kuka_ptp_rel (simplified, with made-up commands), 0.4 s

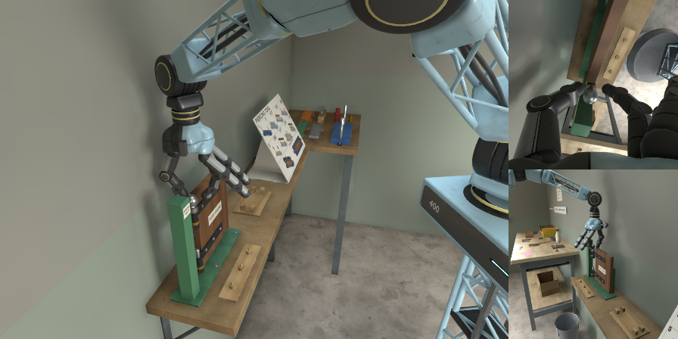R joints -27 50 -64 99 50 65 133, 712 -178 260, 0 1 -100, -99 11 0, 31, tips 0 -28 176, 30 125 157, 0 26 178, -30 125 157. Torso joints 617. Camera 632 538 668, -8 -89 -45, -100 10 -1

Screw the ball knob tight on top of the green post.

PTP_REL {A1 -0.02, A2 0.07, A3 0.05, A4 -0.14, A5 0.02, A6 0.03, A7 0.15}
GRIP(32.0)
SET_thumb({thumb_x 0.0, thumb_y -2.7, thumb_z -0.1})
